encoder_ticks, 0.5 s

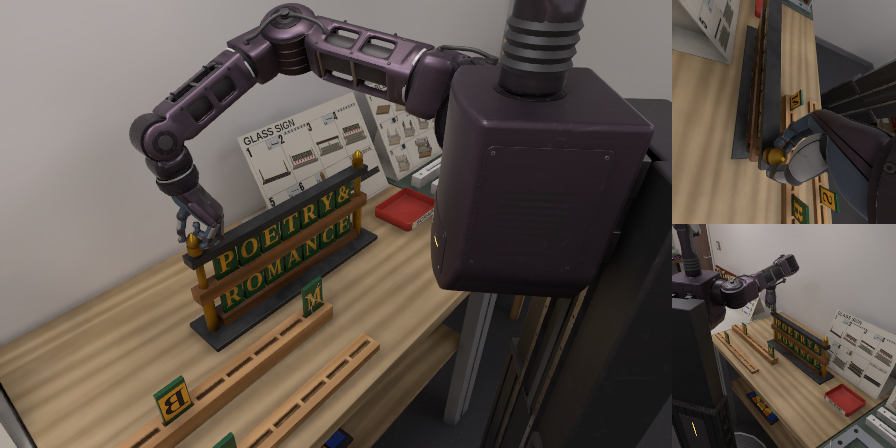R joints 102 29 -122 84 112 -77 -150, 517 -143 242, 39 12 -91, -87 -27 -41, 23, tips 13 20 105, 20 56 106, 6 56 106, -8 34 55, -18 33 50. Torso joints 850. Base. Camera 187 470 729, 10 -81 -58, -99 -12 -1
3211,2375,658,3005,3317,1177,338,23,13,20,105,20,56,106,6,56,106,-8,34,55,-18,33,50,850,0,0,2048

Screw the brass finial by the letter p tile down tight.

3210,2375,644,2970,3404,1256,780,5,15,44,98,19,45,102,5,46,101,-8,34,53,-18,33,48,851,0,0,2048
